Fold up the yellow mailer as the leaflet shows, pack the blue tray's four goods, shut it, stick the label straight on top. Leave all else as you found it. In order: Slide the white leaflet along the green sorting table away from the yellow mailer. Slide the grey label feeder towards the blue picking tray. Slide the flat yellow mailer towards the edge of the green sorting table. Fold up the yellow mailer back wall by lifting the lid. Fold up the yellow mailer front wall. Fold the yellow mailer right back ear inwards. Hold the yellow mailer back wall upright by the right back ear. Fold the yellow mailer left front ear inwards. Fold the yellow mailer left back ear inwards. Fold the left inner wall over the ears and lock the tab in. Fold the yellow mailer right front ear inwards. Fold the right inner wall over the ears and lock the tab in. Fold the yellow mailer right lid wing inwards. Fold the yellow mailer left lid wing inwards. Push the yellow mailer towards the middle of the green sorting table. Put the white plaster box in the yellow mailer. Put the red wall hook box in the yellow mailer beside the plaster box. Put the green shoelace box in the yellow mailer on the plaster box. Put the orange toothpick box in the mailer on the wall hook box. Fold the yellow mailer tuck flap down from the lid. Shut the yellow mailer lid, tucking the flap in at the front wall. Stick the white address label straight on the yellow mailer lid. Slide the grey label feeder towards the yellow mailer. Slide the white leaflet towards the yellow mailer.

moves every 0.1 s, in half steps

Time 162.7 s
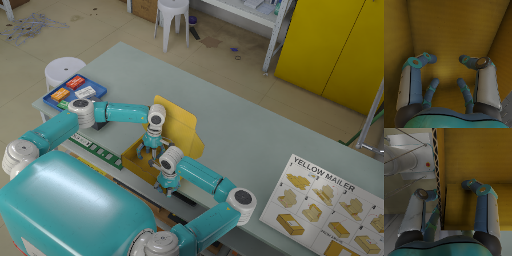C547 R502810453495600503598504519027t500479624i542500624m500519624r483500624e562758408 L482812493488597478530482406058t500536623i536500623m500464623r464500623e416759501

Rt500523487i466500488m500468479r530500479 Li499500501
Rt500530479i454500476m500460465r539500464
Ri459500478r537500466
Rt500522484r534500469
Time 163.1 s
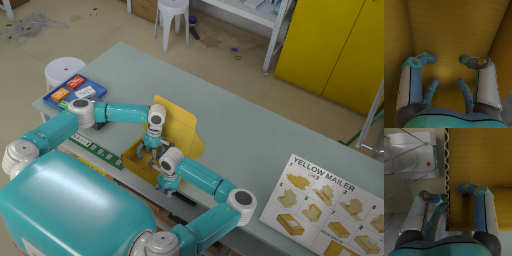C547 R503811452496600503598504519005t500494617i528500620m500512621r494500618e562758407 L482812494488597478530482406059t500536623i536500623m500463623r464500623e416759501

Rt500514489i468500482m500466469r527500474
Ri485500493m500467469r526500475
hold
Ri485501492m499466468
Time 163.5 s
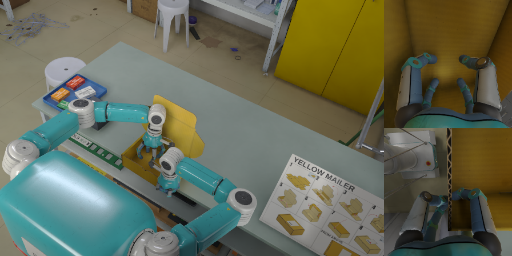C547 R503811452496600502598503518003t500495616i516500617m500511620r495500618e562758408 L482812494488597478530483406059t500536623i535500623m500463623r464500623e416759501

R497492511i485501492m499466468
Ri485501492m499466468 Lm500481502
Ri485502492m499466468
Ri485502491m499466467 Li500500502
R497492511i485502491m498466467
Ri485503492m498466467
Ri485503492m498466467
Ri485503492m498466467 Li501500502m500482503
Rt500513490i487504492m497468470r525500476
R500496508t500509493i492504496m497472476r521500482 L492528497
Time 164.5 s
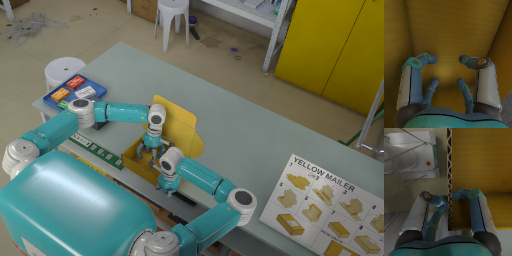C547 R503811452496600502598503518003t500495616i516500617m500510621r495500618e562758408 L482812494488597478530482406059t500536623i535500623m500463623r464500623e416759501

R501500504t500507496i497505499m496475480r518500486 L492518497
Rt500505497i499505500m496477482r516500488 L492510497i501500501m500483502
Rt500504498i500505501m495479485r514500490 L492502497t500497500i496500500m500492502r502500500
Ri500506501m495481486r513500491 L492488497t500495500i492500499m500504500r505500500
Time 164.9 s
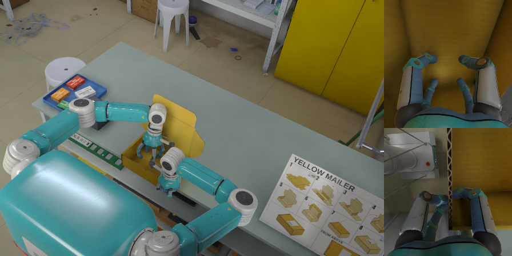C547 R503811453496600503598504518001t500494617i518500618m500508619r495500618e563758407 L481811493487596476530481406062t500534623i534500624m500459625r465500623e416759501

Rt500503498i500506500m495482487r512500491 L492472497t500495500m500506499
Ri497500498m500486490r511500492 L496446496t500495500i493500499m500508498r505500500
Rt500507498i493500497m500483490r515500491 L499426496t500495500i494500499m500507499r505500500
Rt500507498 L507422490500500497500t500495500i494500500m500506500r505500500e501444507
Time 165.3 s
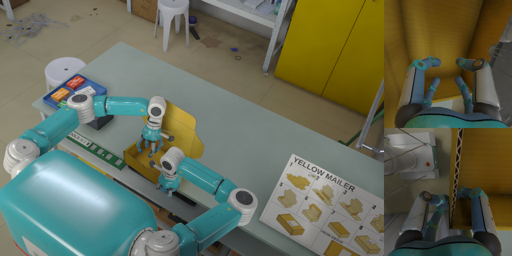C547 R503811453495600503598504518000t500494618i519500618m500507619r495500619e563758407 L481799493487596475530480407047t500528623i526500623m500467623r471500623e415754502

Rt500505499i495500499m500485492r513500493 L519432485502500493500t500495500i495500500m500505500r505500500e508448503
Rt500503499i500500501m500489494r510500495 L541452474503502486500t500495500i495500500m500506500r505500500
Rt500502499i501500500m500490494r509500495 L564472463505502479500t500495500i495500500m500506500r505500500
Rt500503499m500489495r510500495 L578484457505502473500t500495500i495500500m500506500r505500500
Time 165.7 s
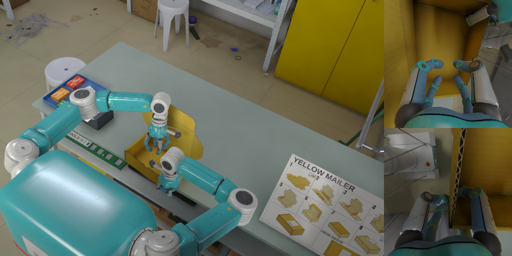C547 R503811453495600503598504518000t500493619i520500619m500507620r494500620e563758407 L491791487498597478526479406034t500522623i520500623m500474624r476500623e419746501

Rt500504499i499500500 L584488455506504472500t500495500i495500500m500506500r505500500
Rt500501500i503500501m500493497r506500497 L586490453506504472500t500495500i494500500m500506500r505500500
Rt500502499i502500501m500492496r508500496 L584490452506502472500t500495500i494500500m500506500r505500500
Rt500502499i502500501m500493496r507500496 L573494460506502475500t500495500i494500500m500506500r505500500
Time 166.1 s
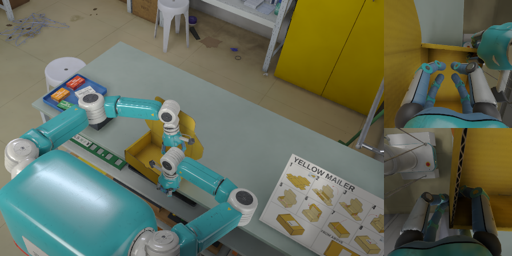C547 R503811453495600503598504518000t500493620i523500620m500507621r494500621e563758407 L510789477517597481520478405022t500516623i514500624m500480624r482500623e428746496

Rt500503499i499500500m500491495r509500495 L560500467505502479500t500495500i494500500m500506500r505500500
Rt500505498i496500499m500488494r512500494 L538514479503502486500t500495500m500506500r505500500
Rt500506497i493500498m500486492r514500492 L516524490502500493500t500495500m500506500r505500500
Ri494500498m500487492r513500492 L503520497m500506500r505500500
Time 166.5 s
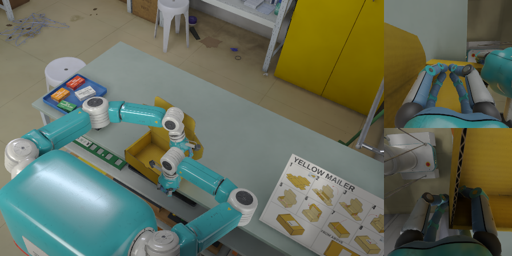C547 R503811453495600503598504518000t500494620i521500620m500506621r494500621e563758407 L517792474526595483517478404009t500510623i509500624m500487624r487500623e432749493

Rt500503499i499500500m500491495r509500495 Lt500498499i497500499m500503499r502500499
Rt500504497i498500499m500489493r512500493 Lt500494497i491500495m500509495r508500496
Rt500505497i496500499m500488493r513500492 Lt500499500i499500500m500503500r503500500
Rt500507497i494500498m500486492r514500492 L499498499i501500500
Lm500500501
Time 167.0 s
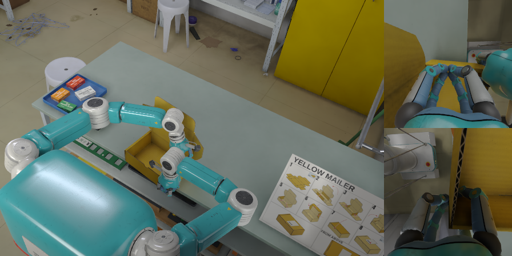C547 R503811453495600503598504518000t500494621i521500620m500506621r494500622e563758407 L517793474526595483517478404004t500509624i508500623m500491624r491500623e432749493

R499498496
R497496494t500507496i494500498m500486492r515500491 L497496494
Rm500485492r516500491
hold
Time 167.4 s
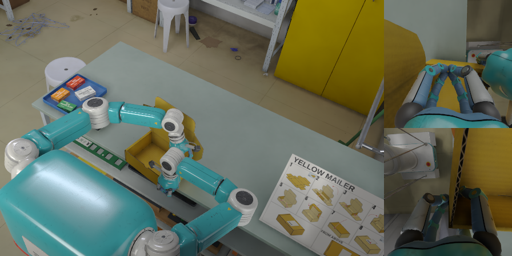C547 R503811453495600503598504518000t500494621i521500620m500506622r494500623e563758407 L517793473526595483517478404004t500509624i509500623m500491624r491500624e432749493

R499498499m500485491
Rt500508496
L500498497
L503502497500506500500
Ri493500497r517500490 L506508497500512500500
Rm500484490 L506512497500512500500
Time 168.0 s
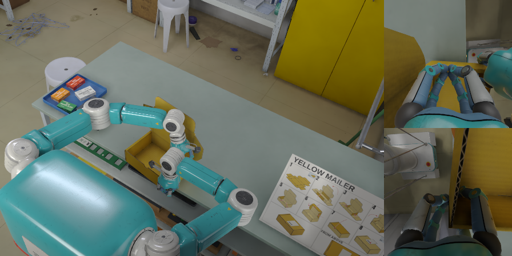C547 R503811453495600503598504518000t500494621i521500620m500506622r494500623e563758407 L518794473525595481512478403004t500509624i509500623m500491624r491500624e433750493

L503512497500510500500
Rt500508495 L501514499
L500520500m500501500
L499524499
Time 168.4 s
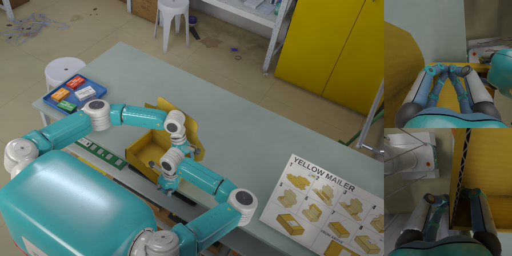C547 R503811452495600503598504518000t500495621i520500620m500506622r494500623e563758407 L518796473525595481509478403002t500509624i509500623m500493622r493500622e434751492

Rt500510495i491500497m500482489r519500488 L497526500
Rt500511494i489500496m500480487r521500486 L497526500
Rt500512492i487500494m500478485r523500484 Lm500498502r498500502
Lm500496502r497500502
Lr496500503
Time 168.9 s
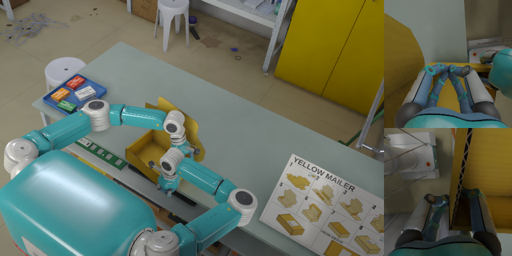C547 R503811452495600503598504518000t500496621i519500620m500506622r494500623e563758407 L518796473525595481509478403001t500509624i509500623m500494621r493500621e433751492

Rt500509494i490500495m500482488r519500488 Lm500495503
Rt500504498i496500498m500493496r508500496 L499524499i498500500r495500504
Rt500499500i501500500m500501500r499500500 Lm500494504r494500504
Rt500498500i502500500m500502500r498500500 L497528500
Rt500497499i503500500m500503499r497500499 L496530501m500493504r493500504
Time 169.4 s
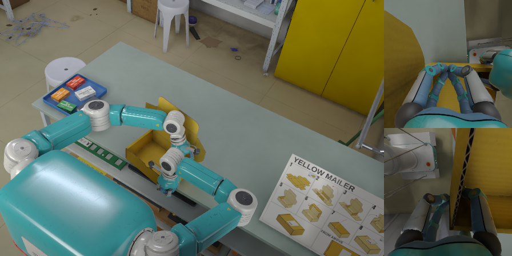C547 R503811452495600503598504518001t500493622i521500621m500508623r491500624e563758407 L518796473526595481508478403001t500509624i509500624m500494622r494500622e433751492

Rt500497499i504500500m500503499r497500499 L496532501i497500499m500492504r492500504
Rt500487501i513500502m500516500r486500500 L496534501r492500505
Rt500478502i521500502m500525500r479500500 L497536500m500491505r491500505
Ri517500502m500520501r481500500 L496536501
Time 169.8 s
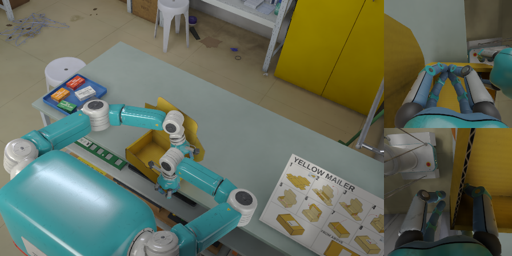C547 R502811452495600503598504518026t500481622i532500622m500520623r481500623e563758407 L518796473526595481508478403002t500509624i509500624m500493622r494500621e433751492

Rt500488501i509500501 Lm500490505r490500506
Ri501500500m500504500 Li496500499r489500506
Rt500498500i496500500m500501500 Lm500489506
Ri494500500 Li496500498m500488505r488500506
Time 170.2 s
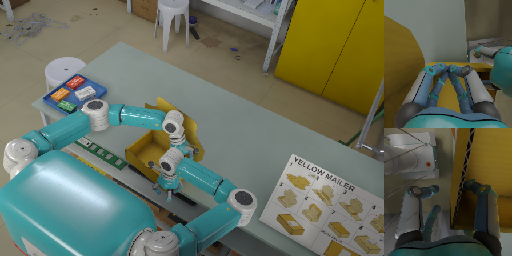C547 R502811452495600503598504518049t500469623i539500623m500531623r469500623e563758407 L518796473526595481508478403002t500509624i509500624m500493622r494500622e433751493

Ri493500500 Lm500488506r487500506
Ri494500500 Li495500498m500487506
Lm500486506r486500506
R504500504 Lr485500507
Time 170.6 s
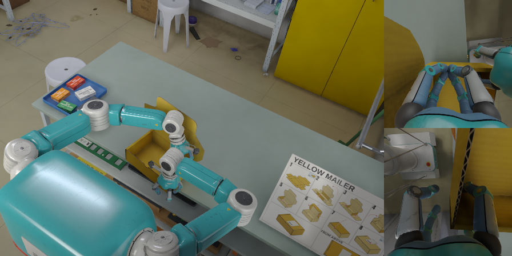C547 R502811452495600503598504518049t500469623i533500623m500531623r469500623e563758407 L518796473526595481508478403002t500509624i509500624m500493622r494500622e433751493

Lm500485507
Lr484500508
Li494500498m500484507
Lr483500507
L499532499m500483507r482500507
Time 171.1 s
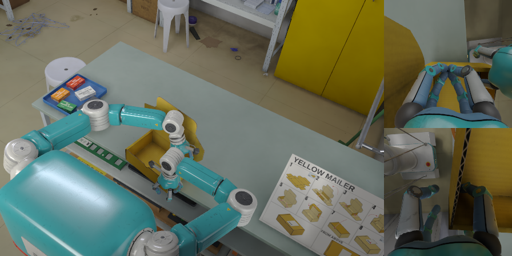C547 R503811453495600503598504518049t500469623i532500623m500531623r469500623e563758407 L518796473526595481508478403002t500509624i509500624m500493622r494500622e433751493

L500518497i494500497
R503492500 L501500496m500482507r481500508
R503476500 L503478494500502503500i496500498
R500456500 L497462497501502501500t500506500i506500500m500484504r478500506
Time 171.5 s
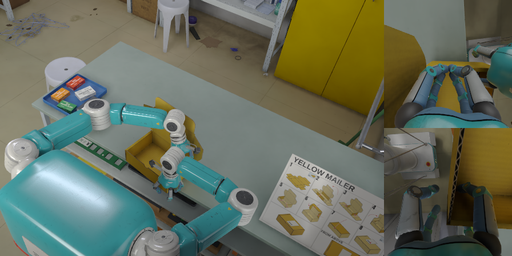C547 R503809453495600503598504518049t500469623i532500623m500531623r469500623e563757407 L518794473524595480508478403015t500509624i507500623m500480628r482500628e434750492

R499436499 L482458507504500504500t500514499i516500500m500491496r485500498
R499430499 L457468522507498510500t500521500i524500501m500489495r488500495
R500440500 L434484539511500514500t500521499i524500500m500487495r490500494
R503456500501502501500t500493500i507500500m500507500r493500500 L417492550514500517500t500514500i517500500m500490498
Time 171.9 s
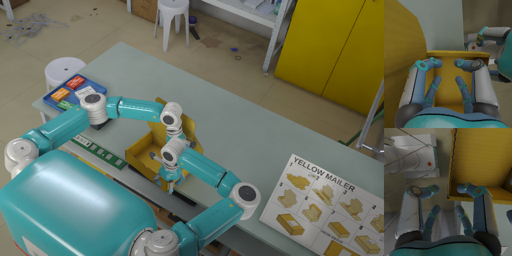C547 R503796453495600503598504518049t500469623i532500623m500531623r469500623e564749408 L510788478518597486509484402046t500528623i527500623m500469624r467500625e429745496

R513466502506504506500t500491500i509500500m500509500r491500500 L412494552515500519500r496500498
R525470503508506511500t500492500 L413498551514500520500
R541466505514510520500m500505500 L419508548512500519500t500501500
R551464504519514526500 L431526541508500517500m500501500
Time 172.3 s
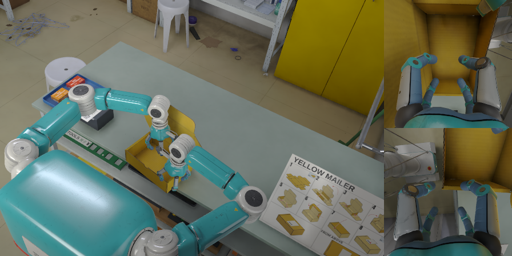C547 R508789454487599510598512514066t500460623i540500623m500539623r461500623e569748401 L491789490505600496511495401058t500535623i535500623m500463623r463500623e417742502

R552470499522512526500 L454554530504500513500m500501500r501500500
R548480495524510524500 L473576521498500510500
R547486494525512526500 L487578513493500510500
R545488492525512526500 L494568506491500508500
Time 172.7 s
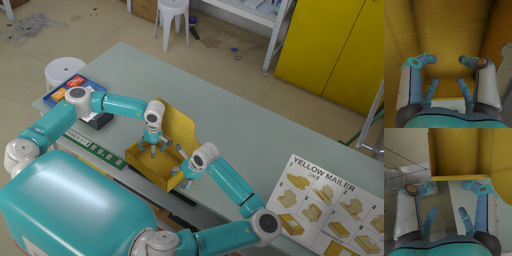C547 R519784454470591529595528509068t500460623i540500623m500540623r460500623e578751382 L484803495496600495511495401058t500535623i536500623m500464623r464500623e414749504

R545488489525510526500 L499554501490500507500
R545488492525510526500 L500544500490500507500
R545488495524510524500 L500534500
R545488501524508524500 L500524497
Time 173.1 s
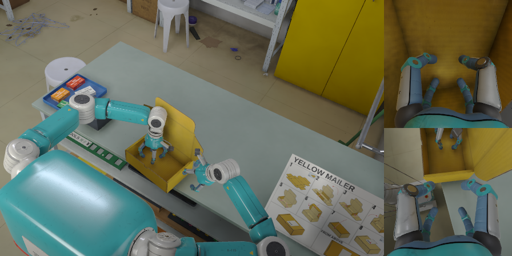C547 R529782453457577547589544509068t500460623i540500623m500540623r460500623e581754363 L484813495491599489512490401057t500535623i535500623m500465623r464500623e416754502

R545486512527508524500 L497518497
R546486525527506524500 Li501500501
R546486533528506523500
R543484539528504523500
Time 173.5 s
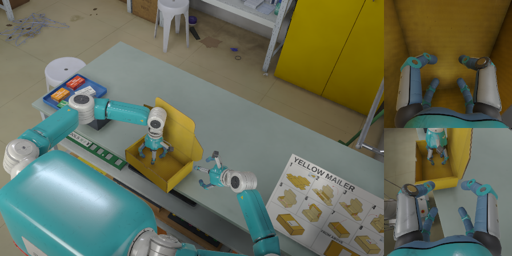C547 R538778458448558563581557515068t500460623i540500623m500540623r460500623e580760354 L484813495492599490512491401057t500535623i535500622m500465622r464500623e416754502

R545484540528504523500 Li501500502
R545484540529504522500 Lm500499502
R543486539529506522500
R538486544525504520500 Li502500502
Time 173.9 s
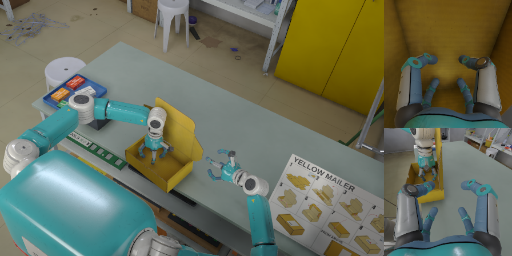C547 R547775466442533574571565526068t500460623i540500623m500540623r460500623e576772356 L484813495493599491512491401057t500535623i534500622m500465622r464500623e416754502

R527488560521502516500 Lm500499502
R510492571513502510500 Li503500502
R489496569506502503500
R472498558 Lm500498502
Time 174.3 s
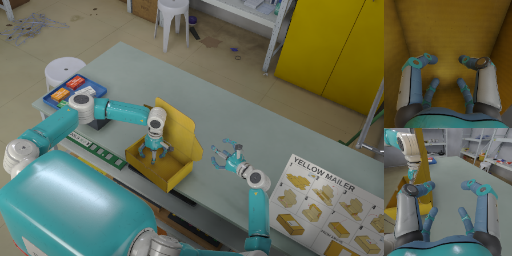C547 R550773480441521578566568532068t500460623i540500623m500540623r460500623e573779368 L484813495493599491512491401057t500535623i534500623m500465623r464500623e416754502

R463498536500500500500 Li504500502
R467498518
R482498507 Lm500498502
Li505500502
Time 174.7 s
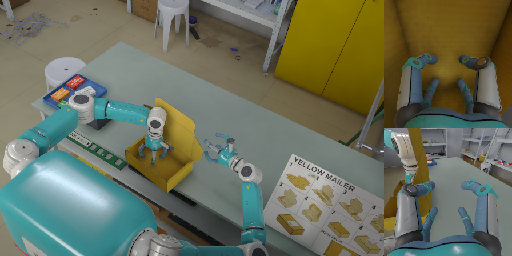C547 R544773485441520578566568532068t500460623i540500623m500540623r460500623e572779373 L484813495493599491512491401057t500535623i534500623m500465623r464500623e416754502

hold
Lm500497502
hold
R500500500 Li506500502
R495500489499502501500
R488500476497502503500
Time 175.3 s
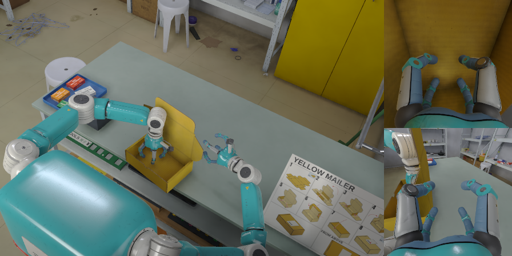C547 R543773483441521578566568531068t500460623i540500623m500540623r460500623e572779372 L484813495493599491512491401057t500535623i534500623m500465623r464500623e416754502

R471500464499502501500 Li507500502
R451498461503502497500
R440500475 Lm500496502
R434498498r499500500
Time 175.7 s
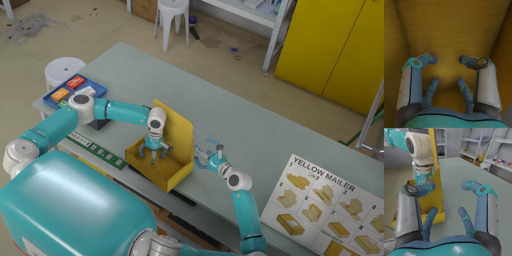C547 R533773477443520579567568531066t500461623i540500623m500540623r460500623e573778365 L484813495493599491512492401057t500535623i534500623m500465623r464500623e416754502

R443498516497498503500 Li508500502
R460500525494498506500t500499500i498500500m500498500r502500500
R476498527496498504500t500502500i495500500m500495500r505500500
R483496525496496501500t500506499i489500498m500489498r511500498
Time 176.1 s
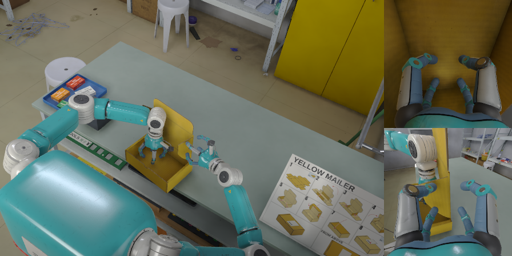C547 R525773481441521578564570530060t500464622i538500623m500538623r462500623e573777370 L484813495493599491512492401057t500535623i534500623m500465623r464500623e416754502

R486496522497494500500t500511498i482500496m500482496r518500496 Li509500502
R487496521499492501500t500515497i479500494m500479494r521500494 Lm500495503
R491498517499494501500t500497502i503500502m500503502r497500502
R496498513499496501500t500495502i507500503m500506503r492500503 Lm500495502
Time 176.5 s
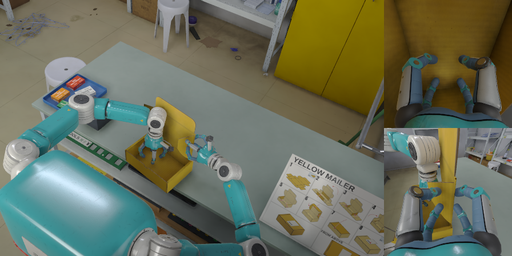C547 R523772484437521575562571532041t500472621i526500621m500526621r475500621e572778375 L484813495493599491512492401057t500535623i535500623m500465623r464500623e416754502

R494498511500496500500t500493503m500509504 Li510500501
R496498510t500499501i501500501m500502501r498500501
R497498508500498500500t500504499i492500498m500493498r507500498 Lm500494502
R496498507499496499500t500511497i483500495m500483494r516500495
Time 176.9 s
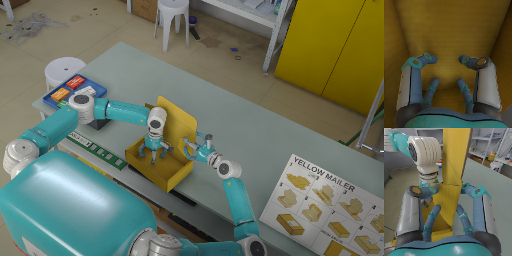C547 R522772486435521573561571534045t500470623i528500622m500528622r473500622e571778377 L484813495493599491511492401057t500535623i535500623m500465623r464500623e416754502

R496498507499496499500t500514495i479500492m500479492r521500492
R496500507500496500500t500515494i479500491m500479491r519500492 Li510500502
R496498507t500510496i486500493m500485493r512500495
R498496507500496500500t500507498i489500496m500488495r512500496 Lm500493502
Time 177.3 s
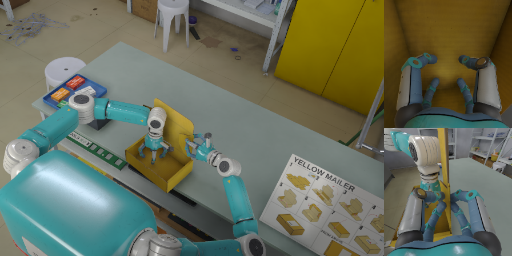C547 R521772487433521572561571536015t500484617i511500616m500512617r487500617e570779380 L484813495493599491511492401057t500535623i535500623m500465623r464500623e416754502

R500498506500496500500t500501502i499500502m500497501r506500499
R500498506500496500500i499500502m500498501r507500498
R496498507500496500500t500501500i496500499m500494498r509500496
R494498508500494500500t500504497i492500495m500491495r509500495
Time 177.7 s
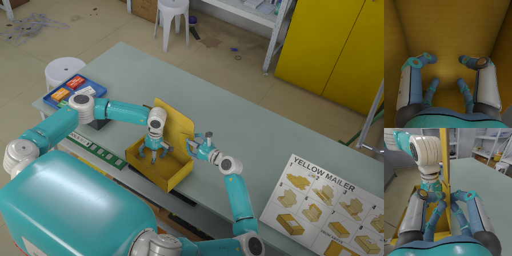C547 R521772487431521569559571538012t500486619i510500618m500511618r488500618e569779381 L484813495493599491512492401057t500535623i537500623m500464623r464500623e416754502

R494498508t500505497i491500494m500490494r510500494
R494498506500496500500t500504498i492500495
R494498506t500502499m500491495r511500494
R494498506501498501500i493500496
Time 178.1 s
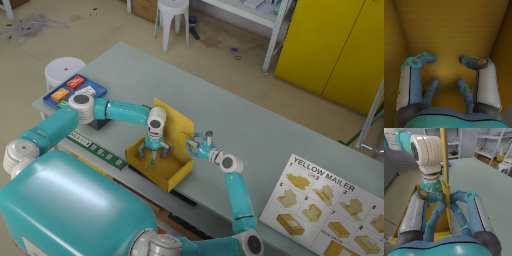C547 R521772488429522567558571539010t500487618i509500617m500510617r488500618e569779383 L484813495493599491512492401058t500535623i537500623m500464623r464500623e416754502

hold
Li507500501
hold
Lm500494501
hold
Li506500502
hold
Lm500494502
hold
Li505500502
Rt500502500i494500497m499492496r510500495
Rt500501500i497500499m500497498r504500498
Rt500499500i501500500m500501500r499500500
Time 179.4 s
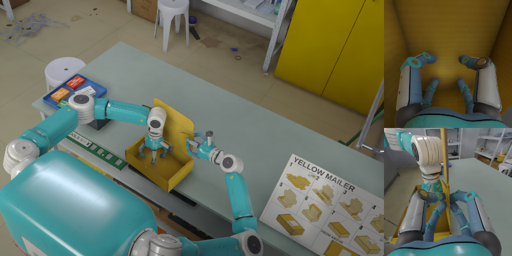C547 R521772488429521567558571540011t500487618i510500617m500511617r488500618e568779383 L484813495493599491512492401058t500535623i537500623m500464623r464500623e416754502

Rt500498500i502500500m500502500r498500500 Li504500502
Rt500497500i503500500m500503500r497500500
Rt500495501i504500501m500504501r496500501
Rt500489503i512500503m500512503r490500503 Li503500502
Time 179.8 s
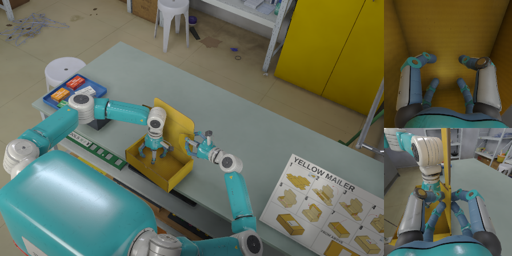C547 R521772488429521567558571540019t500483618i514500618m500515618r485500618e568780383 L484813495493599491512491401058t500535623i537500623m500464623r464500623e416754502

Rt500485504i517500505m500516505r488500504 Lm500495502
Rt500484505i519500505m500518505r489500504
Rt500487503i511500503m500509503r492500503
Rt500491502i503500501m500502501
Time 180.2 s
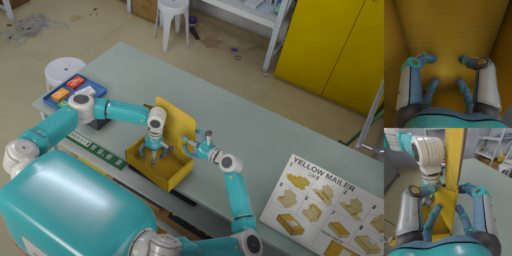C547 R520772488429521567558571540053t500465623i531500623m500531623r473500622e568780383 L484813495493599491512491401058t500535623i537500623m500464623r464500623e416754502

Rr497500501 Li502500502
Rt500498501
R511498492t500501500
R524498482t500502500
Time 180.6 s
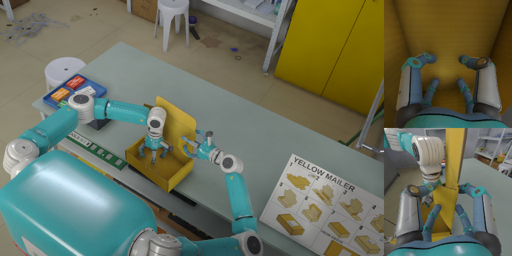C547 R522772487429521567558571540054t500462624i530500623m500530623r471500623e568780382 L484813495493599491512491401058t500535623i537500624m500464623r464500623e416754502

R539500471t500504500 Li501500501
R547500463t500505500
R553498457t500505499
R557498456t500504499
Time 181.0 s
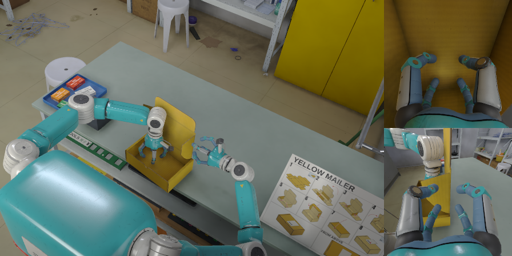C547 R532772479429521567558571540049t500468624i530500623m500530623r471500623e571780374 L484813495493599491512491401058t500535623i537500623m500464623r464500623e416754502

R560498453t500503499 L496506496500502503500
R564500449 L496488496503502500500t500503500i503500501m500492501r498500500
R556498454 L492460494506502497500t500505500i506500501m500489501r495500500
R540496464t500498500i503500500m500503500r496500500 L489430491507502493500t500505500i504500499m500494499e476472512
